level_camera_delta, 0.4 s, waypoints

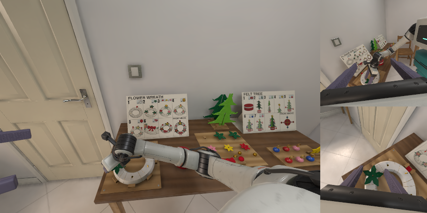R -221 516 339, -42 85 32, 60 0 80, 81. L -294 201 150, 76 28 58, 60 3 -80, 128. Base. Head -36 30. Camera 1365, 0 50 87, 100 0 0

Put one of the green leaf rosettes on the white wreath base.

R500502500500500500497 L500499500 B500500500 E500500
